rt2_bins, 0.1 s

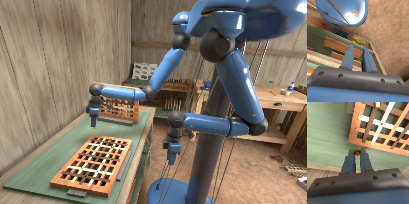R 607 -97 968, 15 2 -99, -18 98 -1, 16. L 183 198 942, 0 0 -100, 0 100 0, 24. Base. Camera 361 742 1472, -13 -91 -38, -99 11 6

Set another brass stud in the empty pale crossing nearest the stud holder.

0 120 142 120 128 128 131 255 128 128 128 128 128 128 190 128 128 128
